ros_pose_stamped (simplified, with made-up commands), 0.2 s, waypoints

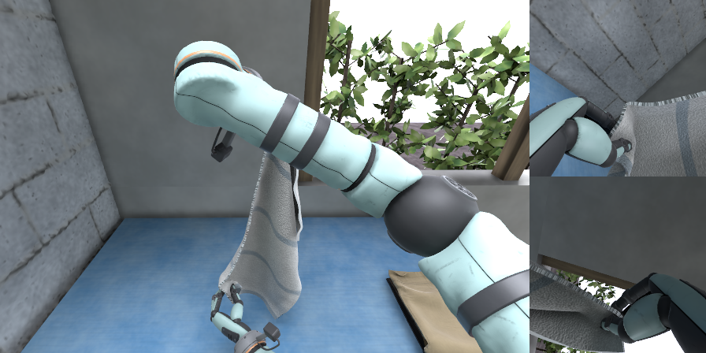R 567 -38 1384, 40 -79 -46, 92 34 22, 0, tips 16 33 104, 18 44 105, 3 38 105. L 503 81 996, 100 -2 9, -2 -100 1, 0, tips 15 -37 102, 18 -44 105, 8 -46 104. Base. Head 0 26. Camera 107 0 1500, 88 0 -47, 0 -100 0
right_pose: {position: {x: 0.5673, y: -0.0375, z: 1.3838}, orientation: {x: 0.535, y: 0.667, z: -0.214, w: 0.473}}
right_gripper: {position: 0.0000}
right_thumb: {thumb_x: 0.0163, thumb_y: 0.0329, thumb_z: 0.1041}
right_index: {index_x: 0.0175, index_y: 0.0439, index_z: 0.1045}
right_middle: {middle_x: 0.0035, middle_y: 0.0380, middle_z: 0.1048}
left_pose: {position: {x: 0.5029, y: 0.0811, z: 0.9956}, orientation: {x: 0.674, y: 0.000, z: 0.739, w: 0.011}}
left_gripper: {position: 0.0000}
left_thumb: {thumb_x: 0.0146, thumb_y: -0.0367, thumb_z: 0.1024}
left_index: {index_x: 0.0179, index_y: -0.0443, index_z: 0.1047}
left_middle: {middle_x: 0.0075, middle_y: -0.0465, middle_z: 0.1044}
base: {forward: 0.0000, left: 0.0000, turn_left: 0.000}
head: {pan: 0.002, tilt: 0.449}

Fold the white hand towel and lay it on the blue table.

right_pose: {position: {x: 0.5570, y: -0.0436, z: 1.3766}, orientation: {x: 0.548, y: 0.674, z: -0.171, w: 0.464}}
right_thumb: {thumb_x: 0.0198, thumb_y: 0.0719, thumb_z: 0.0780}
right_index: {index_x: 0.0156, index_y: 0.0203, index_z: 0.0892}
right_middle: {middle_x: 0.0048, middle_y: 0.0247, middle_z: 0.0958}
left_pose: {position: {x: 0.4888, y: 0.1047, z: 1.0003}, orientation: {x: 0.645, y: -0.017, z: 0.763, w: 0.026}}
left_thumb: {thumb_x: 0.0182, thumb_y: -0.0689, thumb_z: 0.0806}
left_index: {index_x: 0.0155, index_y: -0.0191, index_z: 0.0895}
left_middle: {middle_x: 0.0037, middle_y: -0.0350, middle_z: 0.0978}
base: {forward: 0.0000, left: 0.0001, turn_left: 0.000}
head: {pan: 0.009, tilt: 0.450}
